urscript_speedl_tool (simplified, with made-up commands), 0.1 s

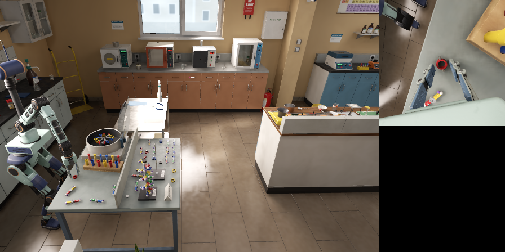R -917 1312 1446, 0 100 0, 77 0 64, 46. Base. Camera 1351, 1 51 86, 100 -1 0

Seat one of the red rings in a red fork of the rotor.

speedl(in_tool([0.002, 0.001, 0.033, 0.00, 0.00, 0.00]), a=5)
rq_move(170)
set_base([0.000, 0.000, 0.00])
